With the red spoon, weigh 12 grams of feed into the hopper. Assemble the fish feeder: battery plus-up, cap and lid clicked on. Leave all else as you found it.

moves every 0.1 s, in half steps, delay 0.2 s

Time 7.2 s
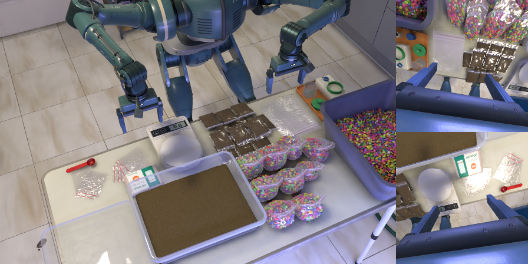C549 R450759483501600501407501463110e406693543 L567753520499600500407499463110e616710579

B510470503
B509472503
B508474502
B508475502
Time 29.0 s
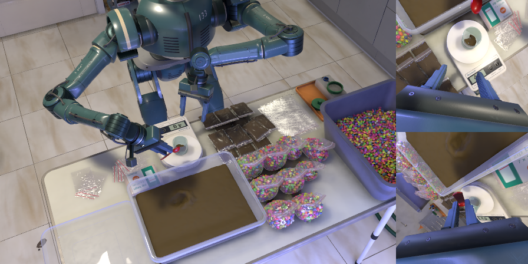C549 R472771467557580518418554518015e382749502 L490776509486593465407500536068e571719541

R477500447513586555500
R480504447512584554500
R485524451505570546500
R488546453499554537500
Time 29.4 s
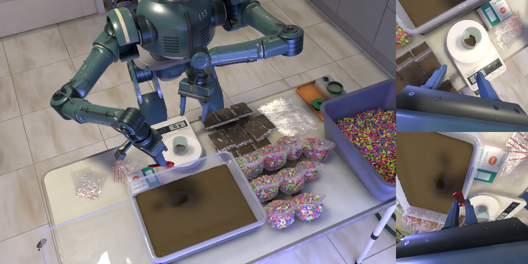C549 R467771457530595507427518566015e392742494 L490777509486593465407500536068e571719541

R490558457497536528500
R494558465494522521500
R503552482494510511500
R511544498498504503500
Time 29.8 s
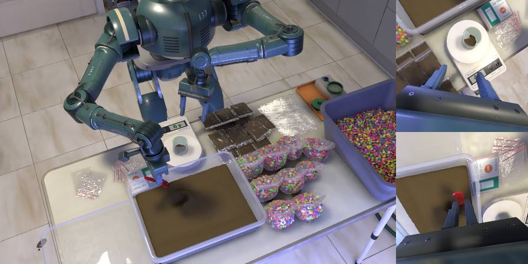C549 R464779446503600501458500591015e404741489 L490777509486593465407500536068e571719541

R512536504e504512501
R511532506e502508501
R515522507501500496500e502508501
R521510509503500492500
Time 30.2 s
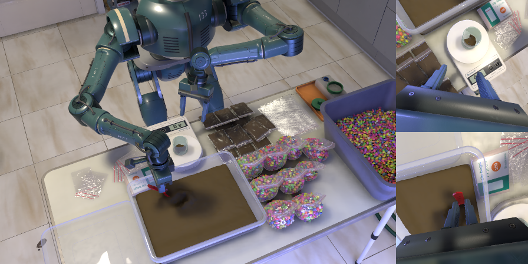C549 R466790445497600499463500593015e407744489 L490777509486593465407500536068e571719541

R521504509505500486500
R520504507507498480500
R509506504513498467500
R498506499519500452500
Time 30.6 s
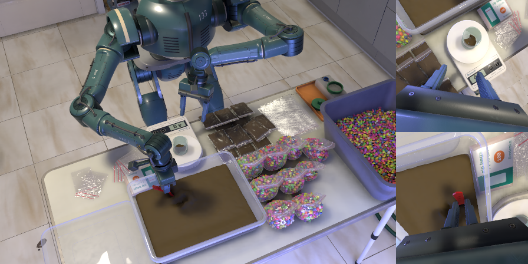C549 R470792446505600502463500593015e407746489 L490776509486593465407500536068e571719541

R494504498525500441500
R497500500526500437500
R502496501523500440500
R503490500520500447500
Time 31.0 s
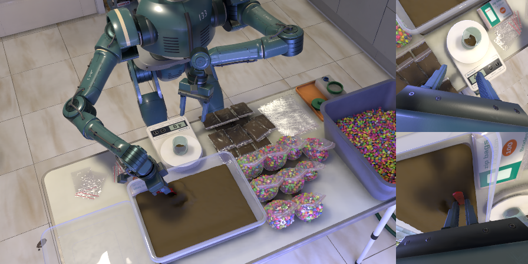C549 R470793447540590517462499593015e400751493 L490776509486593465407500536068e571719541

R503472500514500458500
R502456504511500469500
R501446516511500476500
R502446534510500480500e466494515
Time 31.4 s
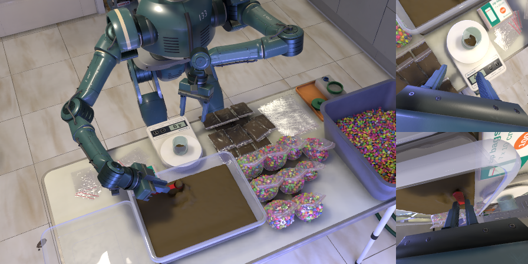C549 R471790446567569527463500593015e396757497 L490777509486593465407500536068e571719541

R502454560505500486500e447494527
R501466581
R501482591
R501494594
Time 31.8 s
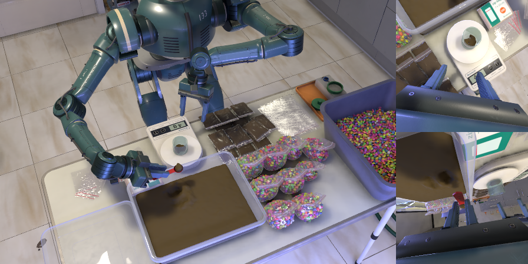C549 R471778456577557530463500593015e389756500 L490776509486593465407500536068e571720541

R501500594
R501500591
R500500573
R500500550
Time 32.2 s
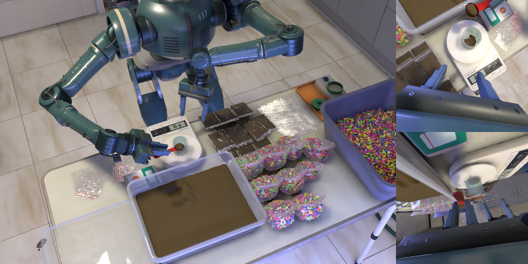C549 R471776476577557530463500593015e375754509 L490777509486593465407500536068e571720541

R501500526
hold
hold
hold
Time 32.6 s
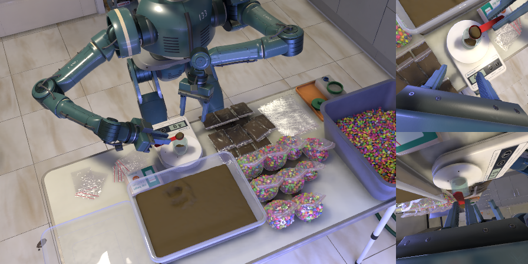C549 R471776485577556531463500593015e369751515 L490776509486593465407500536068e571720541

R500500500
hold
R501502498492494494500
R502504494481486488500
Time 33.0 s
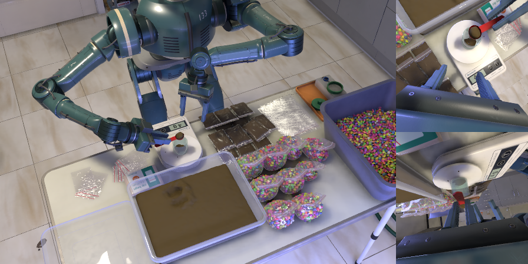C549 R471776485577556531463500593015e369751515 L490776509486593465407500536068e571719541

R504508491464474478500
R508510489449462468500
R511506486436456461500
R511504486428454455500
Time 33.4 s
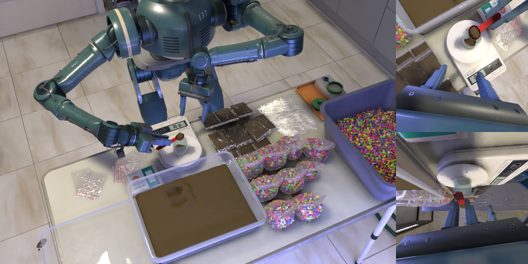C549 R471778484579553531452523584015e370753515 L490776509486593465407500536068e571719541

R511500489422454453500
R512494491422456453500
R512490494421458452500
R510488497419460451500
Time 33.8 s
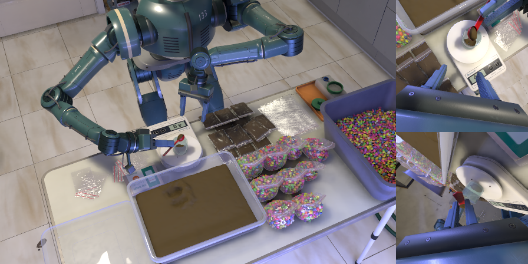C549 R473778481584544532446570547015e373761516 L490776509486593465407500536068e571719541

R508484499418464452500
R505484504416466451500e517532511
R502486507416470451500
R501486508418472450500
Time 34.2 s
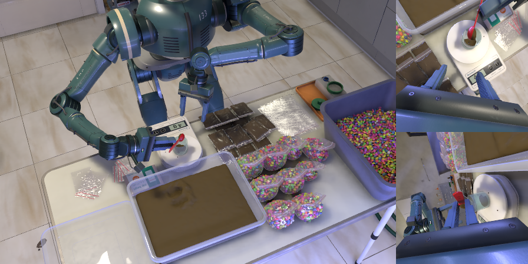C549 R476775481589531534477594475015e378770517 L490776509486593465407500536068e571719541

R499486512421476452500
R496490512427480457500
R497494510444486468500
R500496507466492479500
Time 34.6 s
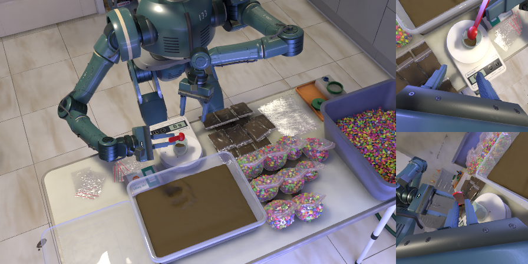C549 R475772482591521536512569429015e382778521 L490776509486593465407500536068e571720541

R500498503483496489500
hold
hold
hold
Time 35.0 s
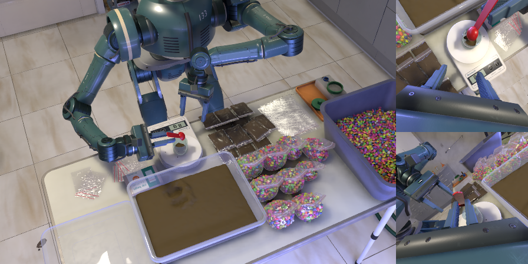C549 R475771484592515537528542414015e385782524 L490776509486593465407500536068e571720541

hold
hold
hold
R501500498510504510500
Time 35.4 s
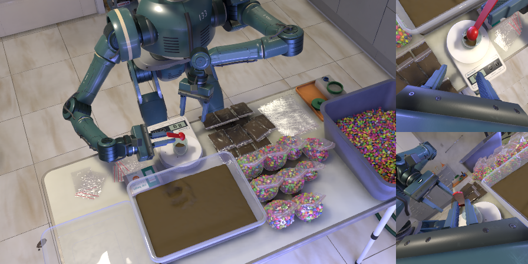C549 R475771484592515537528542414015e385782524 L490776509486593465407500536068e571720541

R502500497523510523500
R505500494541518542500
R507502488559526558500
R505504481569536568500
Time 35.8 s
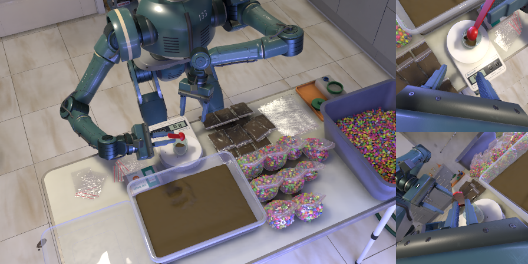C549 R475772483591522535518555418015e383780523 L490776509486593465407500536068e571720541

R503502472569546571500
R504500465565556573500
R504498458559564575500
R502496454554568574500
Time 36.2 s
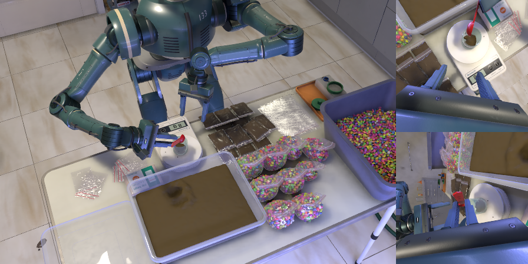C549 R477772479582551528464583457015e379767514 L490777509486593465407500536068e571720541

R501496456551572572500
R500496454541580569500
R500498454529588565500
R504498455518594562500
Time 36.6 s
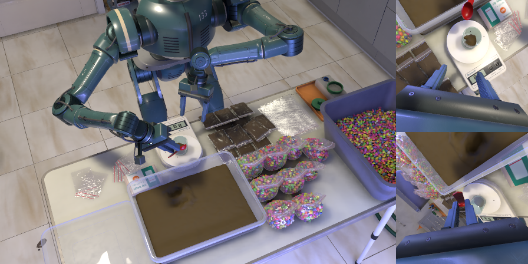C549 R478772471560577520420559510015e388756501 L490777509486593465407500536068e571719541

R506500456514594561500e576454457
R510516457508586556500e572450465
R513538457501572548500e569450472
R512556459495550536500e559470482
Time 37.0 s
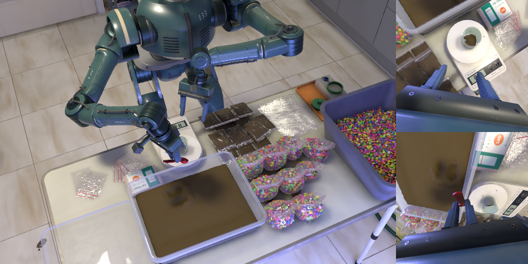C549 R479772460521598505435510575015e403747490 L490777509486593465407500536068e571720541

R511562466492530524500
R512558484496514512500
R514546498
R514538505
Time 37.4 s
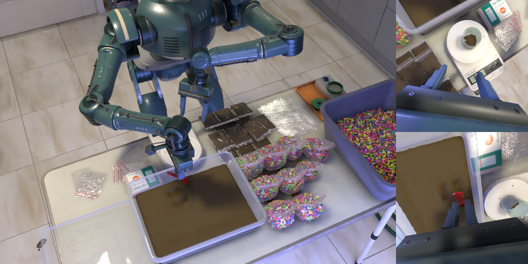C549 R481782452497600499461500592015e416741486 L490776509486593465407500536068e571719541

R512530507498500499500
R515520507501500496500
R520508507503500492500
R520504507504500488500
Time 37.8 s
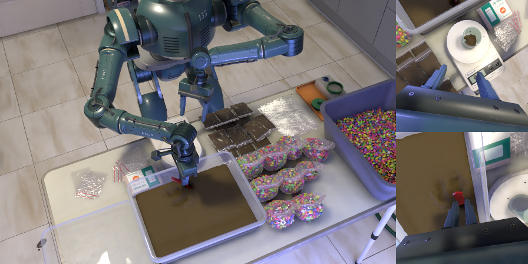C549 R484791453496600498463500593015e419744487 L490776509486593465407500536068e571719541

R518506509507500480500
R509506504514500465500
R500506500519500452500
R496506499525498441500
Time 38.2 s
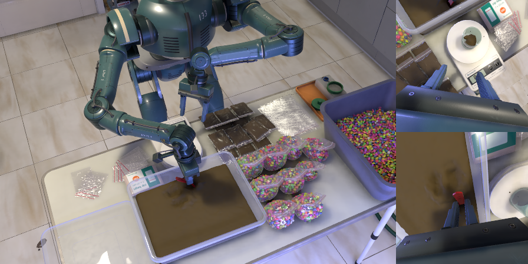C549 R488792455508600503463500593015e418747487 L490776509486593465407500536068e571720541

R497504500526498437500
R500498500523500440500
R503490500520502447500
R503474500516502459500
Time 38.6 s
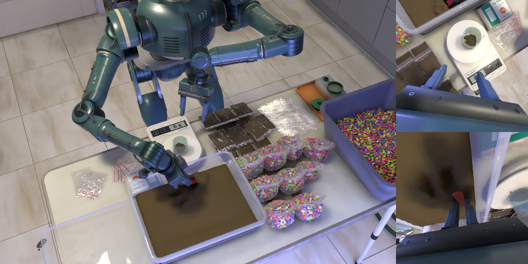C549 R487793454549585520462499593015e406755492 L490776509486593465407500536068e571720541

R499458502510500470500
R494448511508498476500
R489446524509498479500
R478454546507500488500
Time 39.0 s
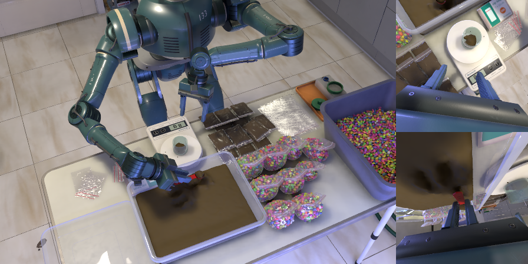C549 R487786455571565528463500593015e401760496 L490776509486593465407500536068e571720541

R467464563504500495500
R460478575
R458492578
R456500580
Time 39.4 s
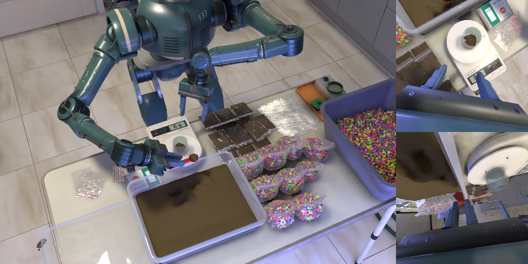C549 R482777465575558530463500593015e391760501 L490776509486593465407500536068e571720541

R460500575
R469500560
R478500541
R489500521
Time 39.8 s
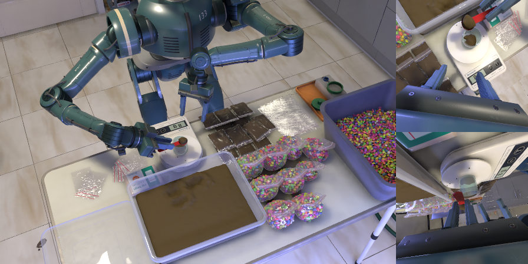C549 R473776482575558530463500593015e375757511 L490776509486593465407500536068e571720541

hold
hold
hold
hold
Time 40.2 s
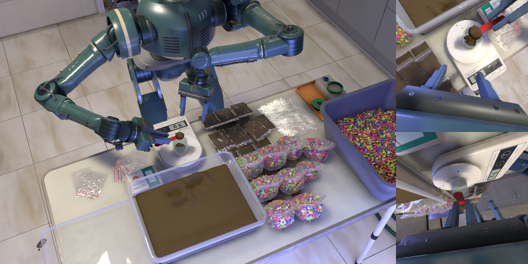C549 R471776486575558530463500593015e370754515 L490777509486593465407500536068e571720541

hold
R501506496490492493500
R502512491477482485500
R505512486458468473500
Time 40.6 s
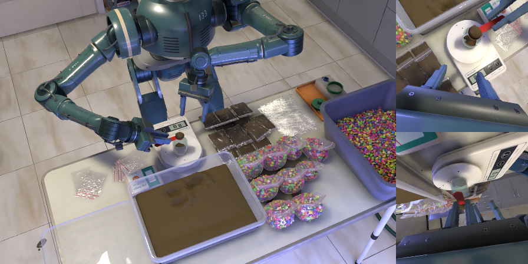C549 R471776485575558531462501592015e370754515 L490776509486593465407500536068e571720541

R509510484441458462500
R512504484428450455500
R514498485424448452500
R513492490421450452500
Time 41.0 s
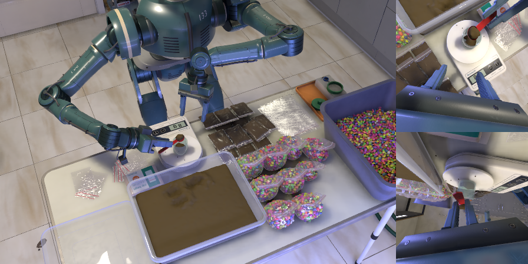C549 R472779483580551531446541573015e372759515 L490776509486593465407500536068e571719541

R510490493422456453500
R509488494435466460500
R507490498450474470500
R504492501459480474500
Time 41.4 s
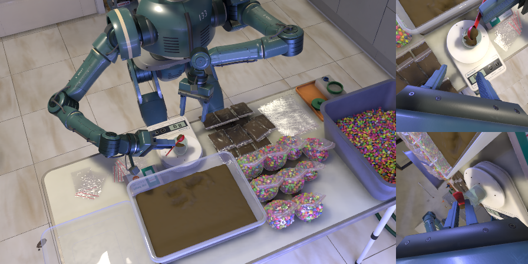C549 R474777480585540533453587517015e377768516 L490776509486593465407500536068e571719541

R503494502464484478500
R503494500467486480500
R502494501467486480500
R502494501467488480500
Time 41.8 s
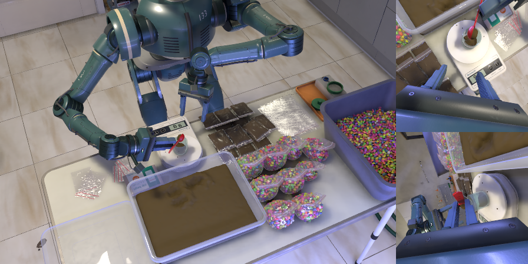C549 R475775480588534534470594484015e380772518 L490776509486593465407500536068e571720541

R502494504469488481500
R502494504472488484500
R502494501477490485500
R500498500487494490500
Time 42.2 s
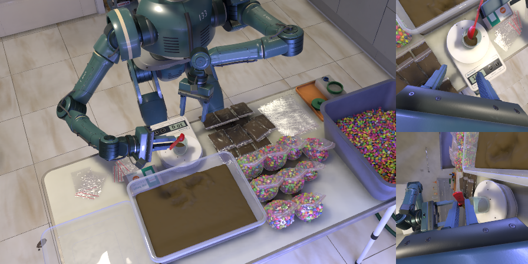C549 R476774481589529535486590460015e382776519 L490776509486593465407500536068e571720541

hold
hold
R500498500500500500500
hold
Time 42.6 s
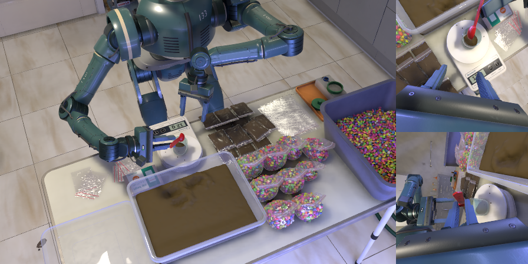C549 R476774481589527536493587452015e384777519 L490776509486593465407500536068e571720541

R500500500
hold
hold
R500502500512506507500
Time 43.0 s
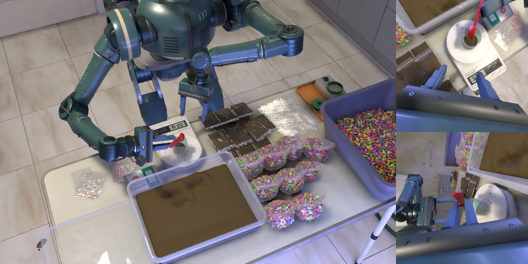C549 R476774481589527536493587452015e384777519 L490776509486593465407500536068e571720541

R500504497527512518500
R497508498550522530500e476470492
R495510496568530542500
R494510498578534547500
